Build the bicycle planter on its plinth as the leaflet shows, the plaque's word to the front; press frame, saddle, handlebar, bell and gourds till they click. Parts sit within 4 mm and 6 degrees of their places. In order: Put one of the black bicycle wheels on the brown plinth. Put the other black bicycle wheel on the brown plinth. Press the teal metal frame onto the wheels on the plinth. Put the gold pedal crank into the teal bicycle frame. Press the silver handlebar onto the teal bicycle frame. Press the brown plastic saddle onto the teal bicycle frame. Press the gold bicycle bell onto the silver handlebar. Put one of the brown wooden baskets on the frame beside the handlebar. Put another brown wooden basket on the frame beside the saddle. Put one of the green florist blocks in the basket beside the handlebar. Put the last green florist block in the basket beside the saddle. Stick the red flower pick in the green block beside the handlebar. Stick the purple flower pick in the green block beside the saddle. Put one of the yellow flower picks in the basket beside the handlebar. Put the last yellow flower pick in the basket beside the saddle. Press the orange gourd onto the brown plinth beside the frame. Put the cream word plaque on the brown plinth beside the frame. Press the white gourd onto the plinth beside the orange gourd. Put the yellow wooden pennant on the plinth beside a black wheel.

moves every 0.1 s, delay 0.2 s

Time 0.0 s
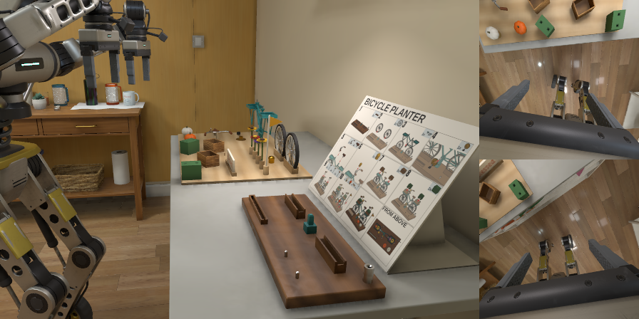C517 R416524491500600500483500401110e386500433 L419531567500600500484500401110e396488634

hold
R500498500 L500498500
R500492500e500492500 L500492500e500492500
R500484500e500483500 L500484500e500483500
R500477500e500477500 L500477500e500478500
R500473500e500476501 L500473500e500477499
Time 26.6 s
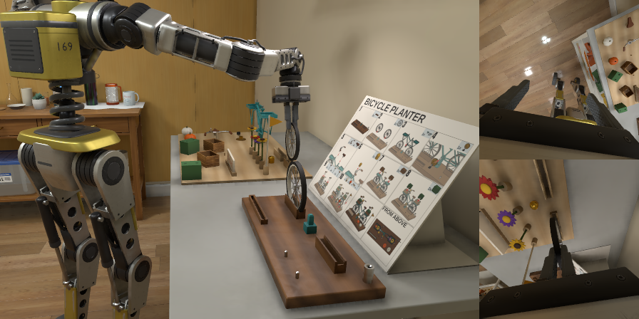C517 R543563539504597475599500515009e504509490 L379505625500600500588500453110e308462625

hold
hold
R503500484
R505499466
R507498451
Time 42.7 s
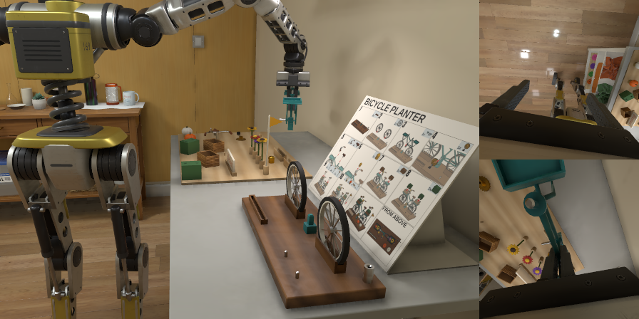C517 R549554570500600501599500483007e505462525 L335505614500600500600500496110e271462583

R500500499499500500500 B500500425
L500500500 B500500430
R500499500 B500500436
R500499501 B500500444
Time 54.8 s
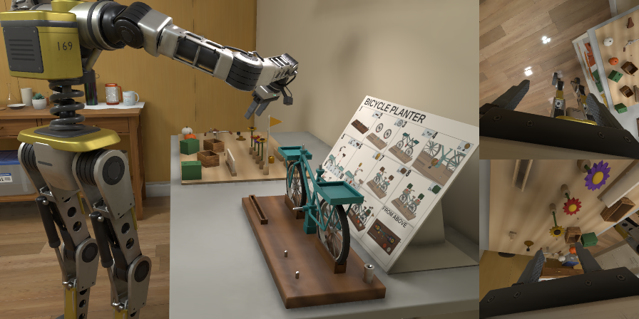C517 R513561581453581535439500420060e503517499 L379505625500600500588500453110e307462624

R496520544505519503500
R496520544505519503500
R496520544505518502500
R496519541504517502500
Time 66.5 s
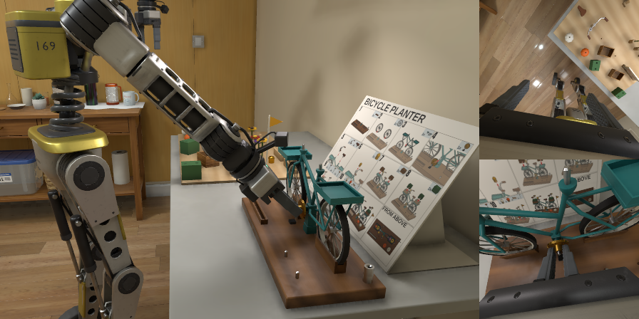C517 R530580425570570511515500401015e441490416 L418505617500600500563500422110e352463645

hold
hold
hold
R499500500
R494494499
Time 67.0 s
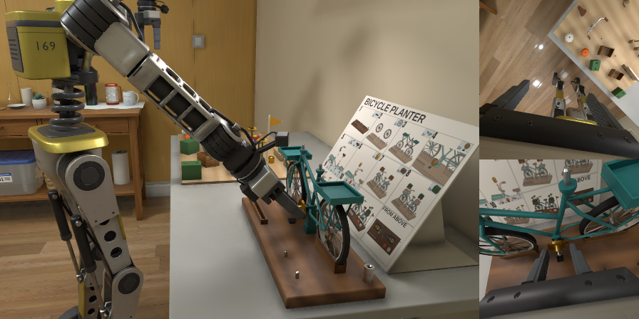C517 R531580425570570511515500401040e441490416 L418505617500600500563500422110e352462645

R488487498
R483477497
R483468497
R489460498
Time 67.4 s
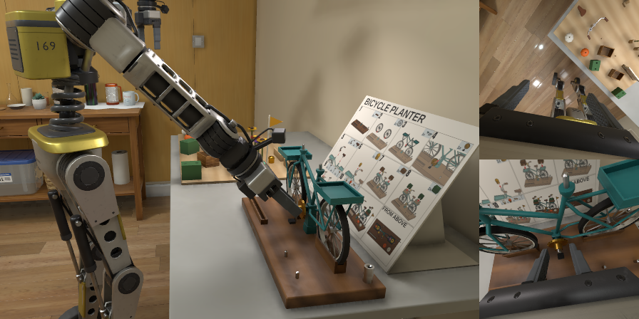C517 R528577425570570511515500401040e438488415 L418505617500600500563500422110e352462645

R496455499
R500453500
R500453501
R500458501
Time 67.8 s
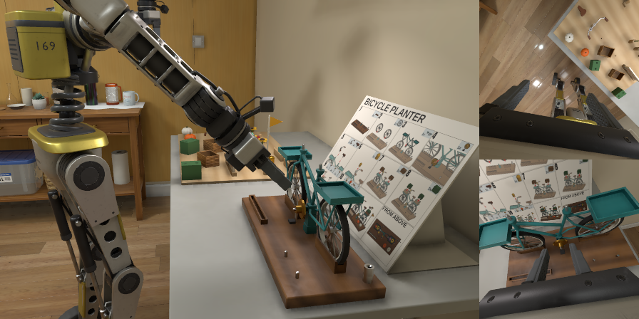C517 R523561424570570511515500401040e433472416 L418505617500600500563500422110e352462645

R500466500
R501480500
R501492500
hold
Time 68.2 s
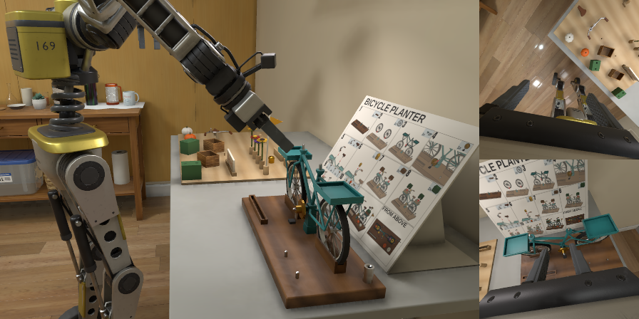C517 R523543424570570511515500401040e432455422 L418505618500600500563500422110e352462645

hold
hold
hold
B500500503
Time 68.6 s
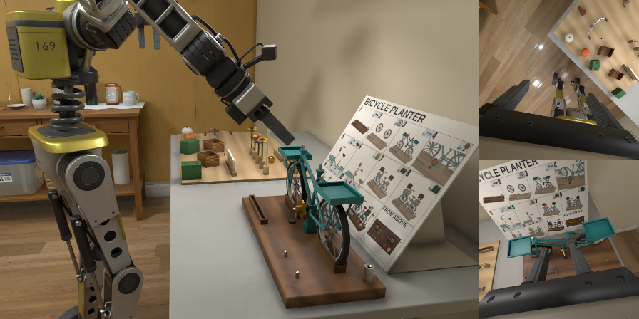C517 R523541424570570511515500401040e432453423 L418505617500600500563500422110e352462645

B500500514
B500500530
R500500501 L499500501 B500500547
R501500502500499501500 B500500559
B500500567
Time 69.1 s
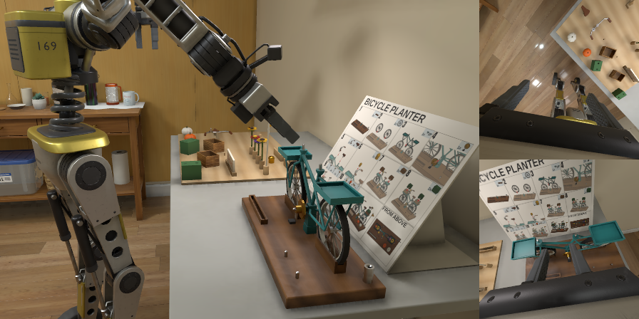C517 R527541430570570514519500402040e436453425 L414505619500600500566500425110e347462644

R500500501500500500500 B500500570
B500500568
B500500561
B500500550
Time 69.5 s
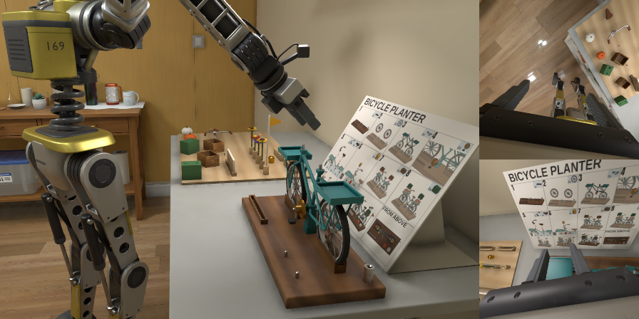C517 R541541456566571526536500407040e455453438 L398505623500600500577500437110e325463635

R500500499 B500500535
B500500519
R500500498
R500500498 L501500500
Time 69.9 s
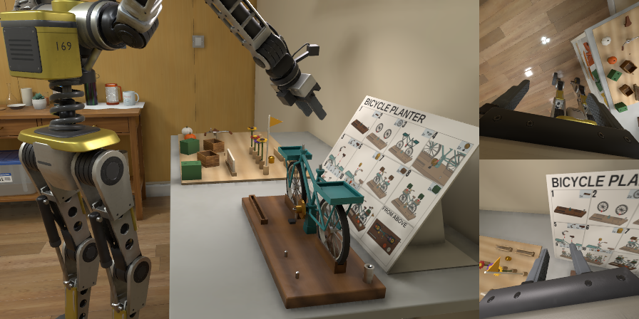C517 R550541486561571537552500414040e467453450 L380505625500600500587500452110e309463625

hold
hold
R500500500
hold
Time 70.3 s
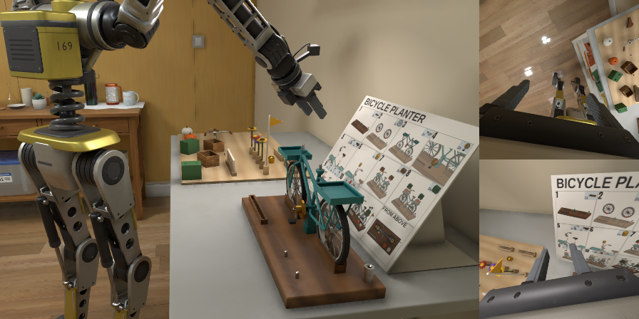C517 R551541487560570538553500415040e467453451 L379505625500600500588500452110e308463625

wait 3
Re503496504
hold
Re505494507
Re505493509
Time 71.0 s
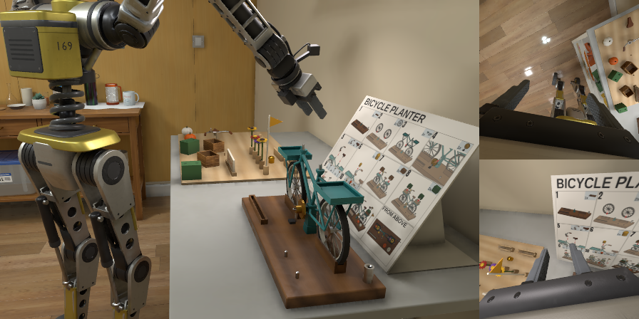C517 R551541487560570538553500415040e468452452 L379505625500600500588500452110e308462625

Re506492510
Re505492509
R498500505500500501517e505493508
R491502518499502502500e499498501
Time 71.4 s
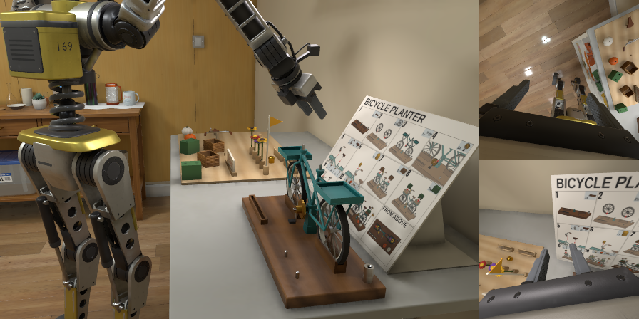C517 R551541487560571538553500415040e470449455 L379505625500600500588500452110e308463625

R483503533497503504500
R477503544496503506500e493517483
R476502548496504507500e501522486
R476502549496504507500e511521494
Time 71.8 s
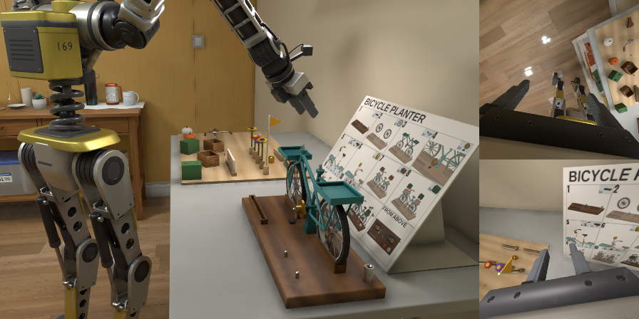C517 R547542494559573535551501414040e469449455 L379505625500600500588500452110e308463625

R475503548496504507500
R474503548496504507500
R474503549496504507500
R475504549496504507500
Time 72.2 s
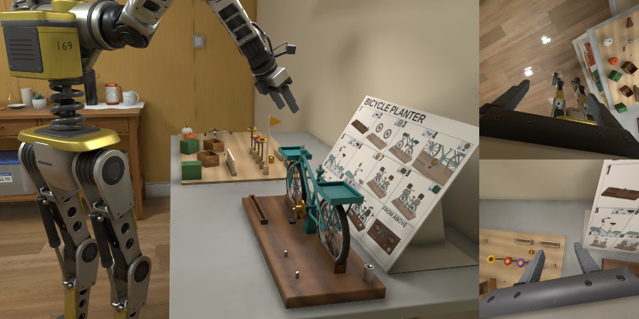C517 R536543518551582526545501411057e473458452 L379505625500600500588500452110e308462625

R475506548496504507500
R475509548497504507500
R475512548497504507500
R476515547497504508500
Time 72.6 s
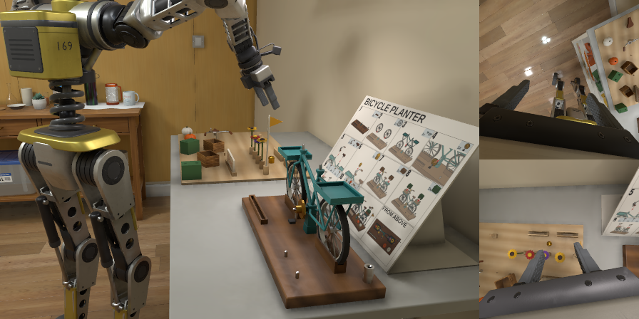C517 R525545539544588519540500408057e489469460 L379505625500600500588500452110e308462625

R476516547497504508500
R475516548497504507500
R475516548497504507500
R475516548498504507500
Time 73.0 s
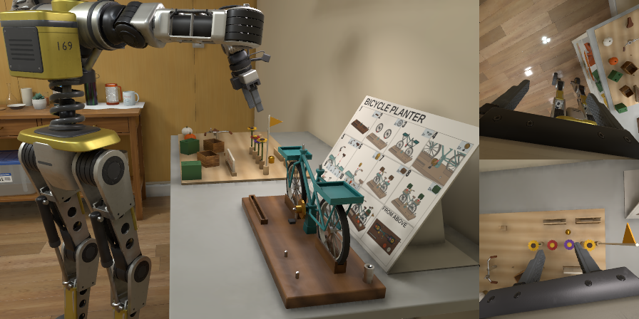C517 R516550557535593513535500406057e503490478 L379505625500600500588500452110e308462625

R475516548498504507500e500533557
R474516548498504507500e495527557
R475516548498503507500e491522555
R475516548498503507500
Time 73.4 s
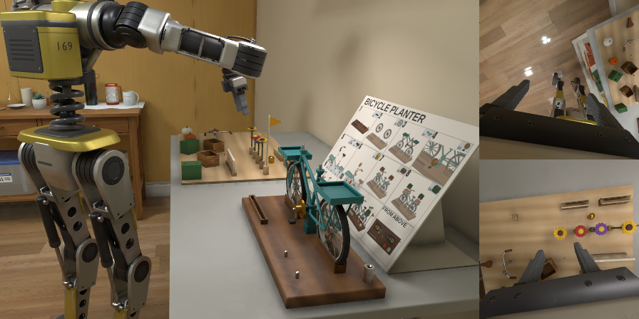C517 R505558580525597507528500404057e506509503 L379505625500600500588500452110e308463625

R475516548498504507500
R474516548499504507500e481509550
R474515548499504507500e479504548
R475515549499503508500
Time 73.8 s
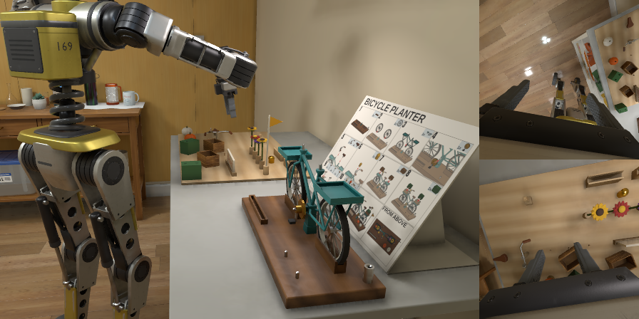C517 R494565601514599502522499403057e501517526 L379505625500600500588500452110e308463625

R476515547499503508500
R479514542500503506500
R483510533500503505500
R491505517
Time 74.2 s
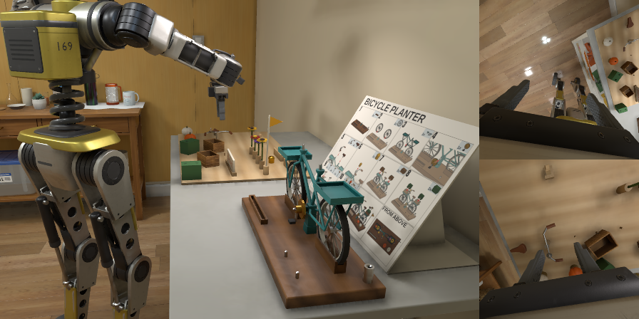C517 R484571621503600500517499402057e491519547 L379505625500600500588500452110e308463625

R498501505
hold
R501501500
hold
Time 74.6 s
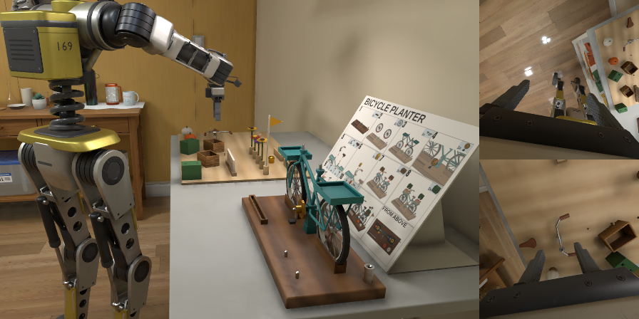C517 R480573627500600499516499401057e484519556 L379505625500600500588500452110e308463625

hold
R500514500501500500480
R501527500
R501534499
R500533500
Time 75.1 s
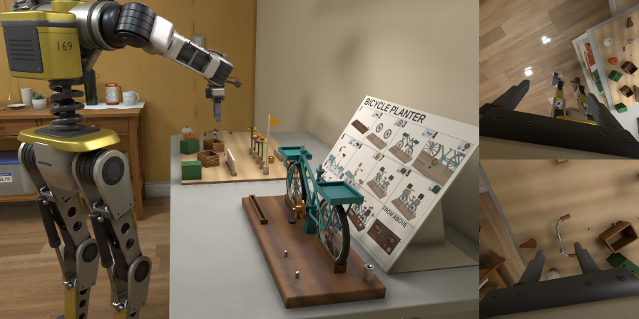C517 R480575628500600500515500401055e483519555 L379505625500600500588500452110e308463625

R500527500
R500519500
R500509500
hold
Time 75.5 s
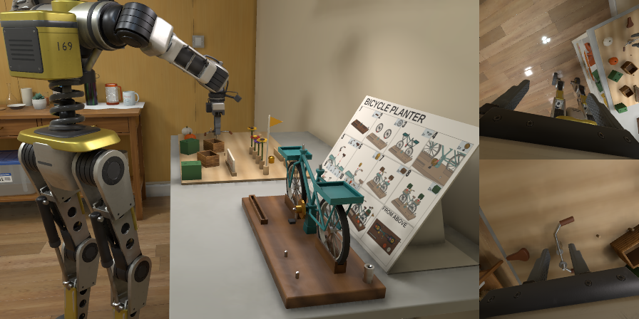C517 R481588627500600500516500401037e480524556 L379505625500600500588500452110e308463625

R500500500
hold
R500500500500500500463
hold
R500500500
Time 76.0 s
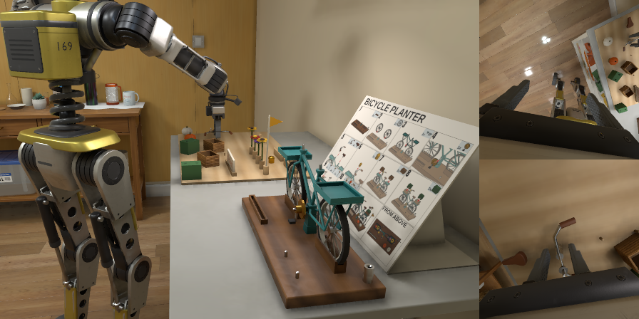C517 R481591627500600501515501401037e479525556 L379505625500600500588500452110e308463625

hold
R500497500
R500491500
R500484500
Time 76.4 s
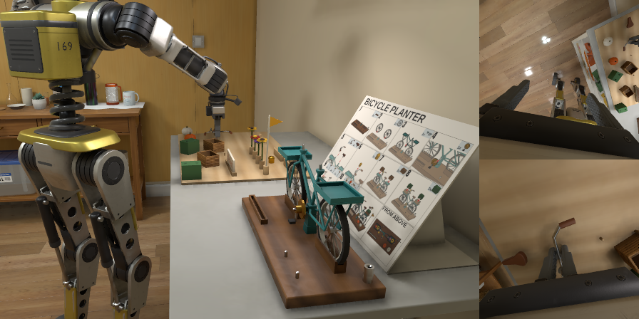C517 R481591627500600501515501401012e479525556 L379505625500600500588500452110e308463625

R500480500
R500483500
R501491500
hold
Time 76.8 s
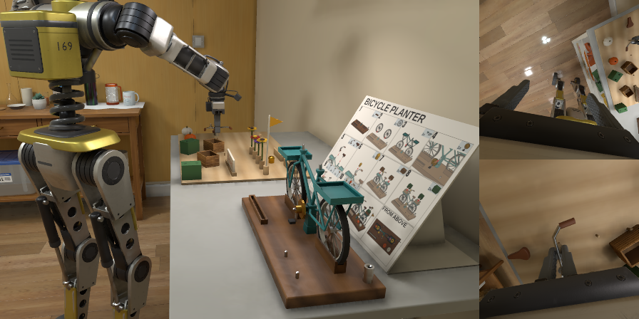C517 R481586627500600501516501401012e481524555 L379505625500600500588500452110e308463625

R500500500
hold
R502497492e509498492
R507491477
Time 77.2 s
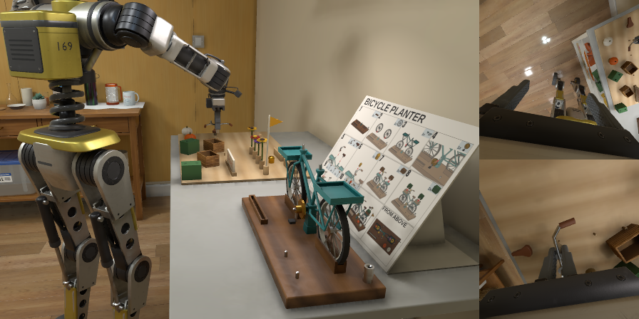C517 R481583627500600501515501401012e481523555 L379505625500600500588500452110e308463625

R512486463
R515483454
R516481449
R517480447499500501500
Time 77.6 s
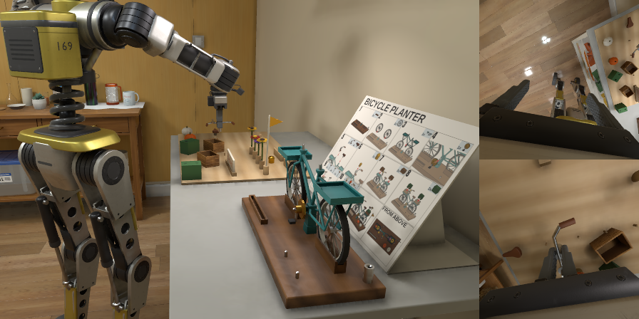C517 R484579616500600501516501401012e489523546 L379505625500600500588500452110e308463625

R517480447
R517480447
R516480448
R516480448e515474449
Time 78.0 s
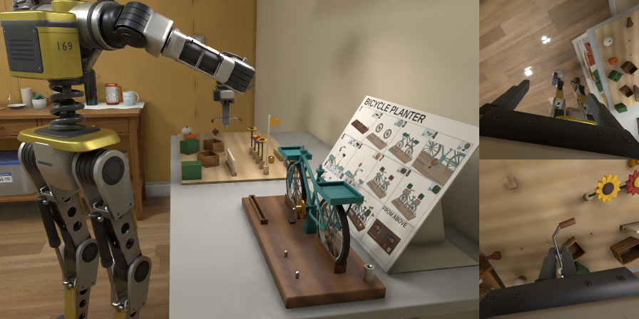C517 R491571594500600501516501401012e500521525 L379505625500600500588500452110e308463625

R517480447e511470448
R517480447499500501500
R517480448
R517480448
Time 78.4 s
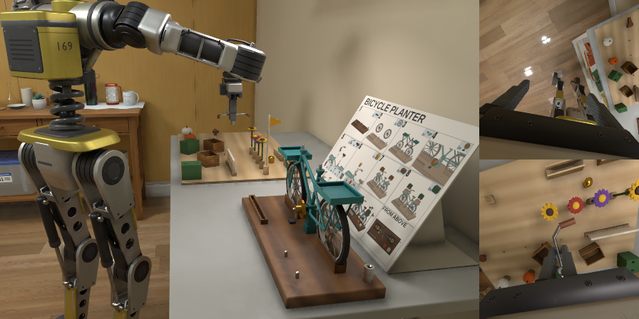C517 R497562572500600501516501401012e506511503 L379505625500600500588500452110e308463625

R517480448
R516480448
R516482448499499501500
R517484447
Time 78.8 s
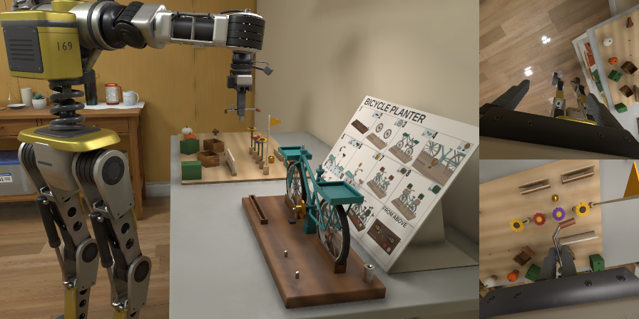C517 R504554549499600500516500401012e504493480 L379505625500600500588500452110e308463625

R518488446e467454465
R517491445e465463470
R517494445e466471475
R518495445
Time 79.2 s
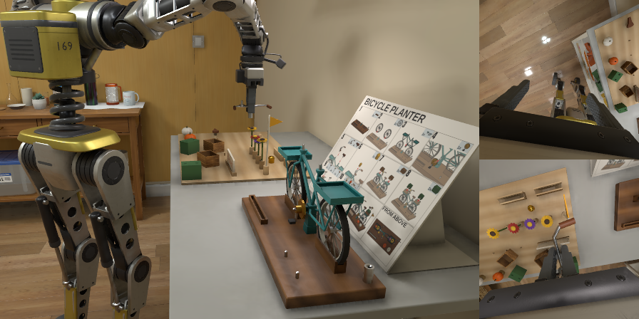C517 R511547527499600500517500401012e492470464 L379505625500600500588500452110e308463625

R518495445
R518495445
R518495444
R518495445499500500500
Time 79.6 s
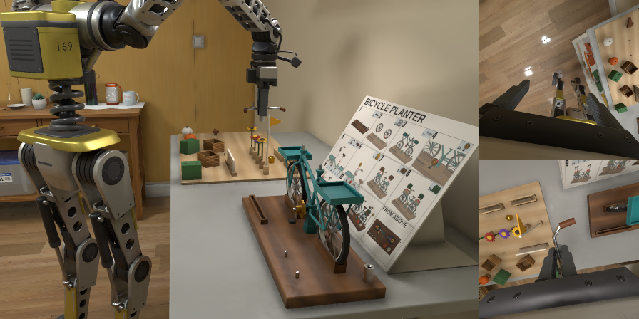C517 R518545503499600500516501401012e478460454 L379505625500600500588500452110e308463625

R518495445
R518495445
R517494445
R517494445499499501500
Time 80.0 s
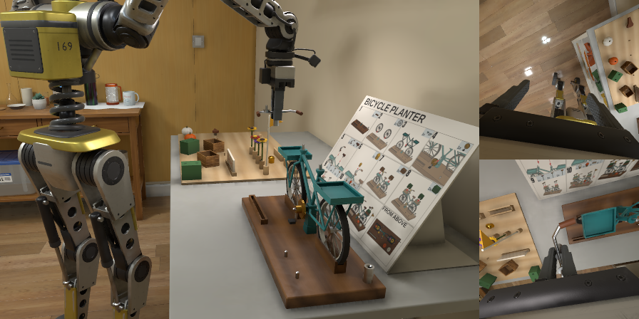C517 R525543479499600500516500401012e469458449 L379505625500600500588500452110e308463625

R517495446
R517496448499500500500
R515499456
R511504467
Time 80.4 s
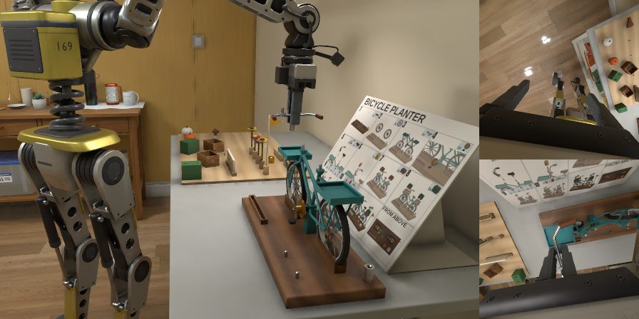C517 R532541456497600500517500401012e466460447 L379505625500600500588500452110e308463625

R507506480
hold
R500501499
hold
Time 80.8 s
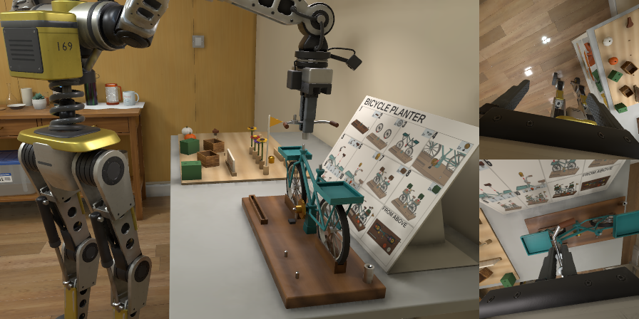C517 R536542443498600499517500401012e468465446 L379505625500600500588500452110e308463625

R500500500
R500501500
R498503501
R498505502
R499505502
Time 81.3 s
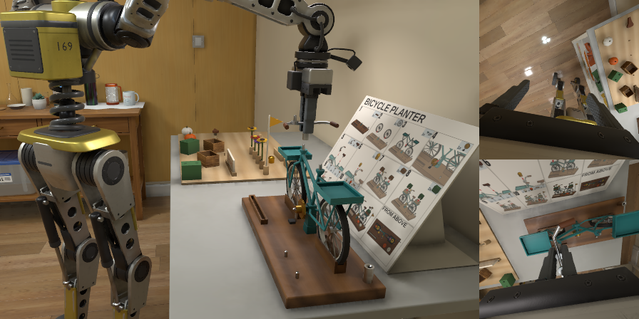C517 R536542443498600499517499401012e468465446 L379505625500600500588500452110e308463625

R500505501
R500506500
R500506500
R500505500
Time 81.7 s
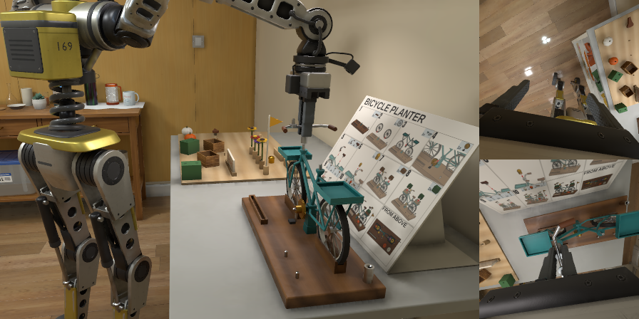C517 R535544444498600499517499401012e468465446 L379505625500600500588500452110e308463625

R500505500
R500506500
R500506500
R500505500
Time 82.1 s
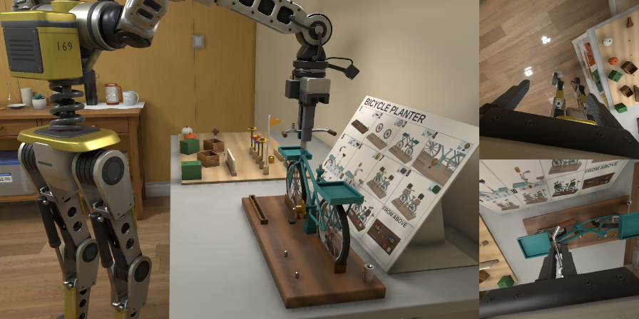C517 R535547444498600499517499401012e469466446 L379505625500600500588500452110e308463625

R500504500
hold
hold
R500503500499500500526
R500501500
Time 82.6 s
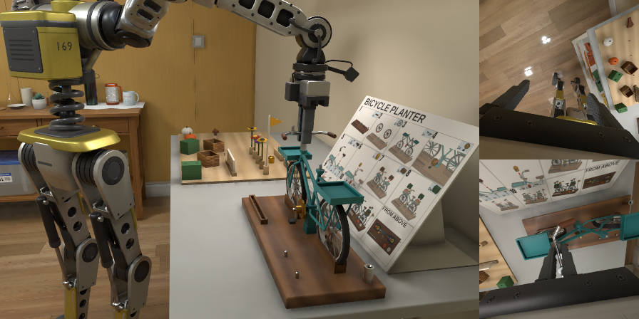C517 R535548444498600499516500401012e469467446 L379505625500600500588500452110e308463625

R500493500500500500500
R500484500
R500477500
R501472500
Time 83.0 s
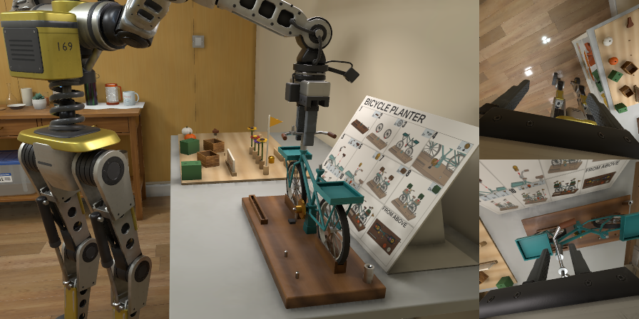C517 R535547444498600499517499401038e469466446 L379505625500600500588500452110e308463625

R501472500
R500476500
R500486500
R500495500
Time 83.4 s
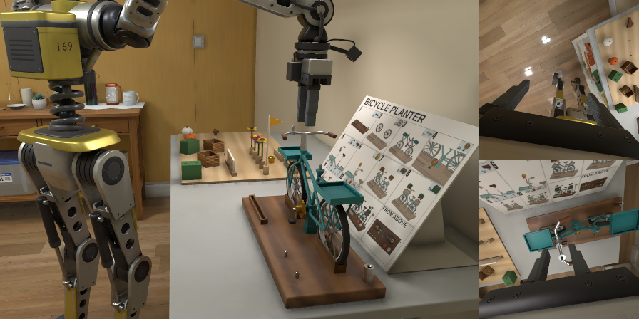C517 R535536444498600499517499401038e467463446 L379505625500600500588500452110e308463625

hold
hold
B500500503
B500500512
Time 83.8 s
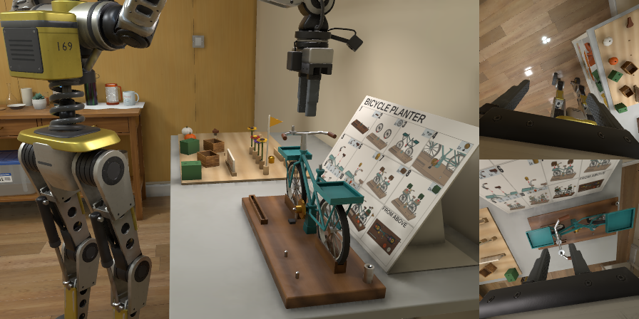C517 R535533444498600499517499401038e466461446 L379505625500600500588500452110e308463625

B500500524
R500500502 B500500538
L499500500 B500500550
R501500502 B500500560
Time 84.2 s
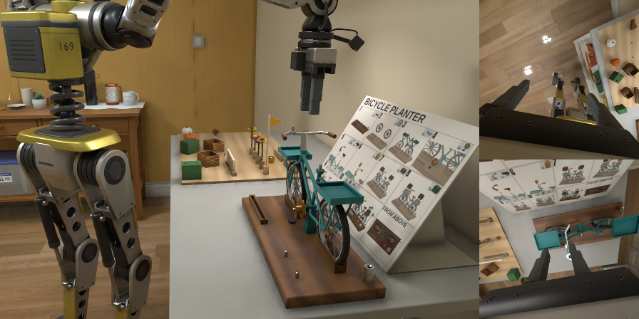C517 R539533451498600499521499402038e469461449 L374505625500600500590500457110e304463622

L499500500 B500500567
R500500501500499500500 B500500572
B500500576
B500500578
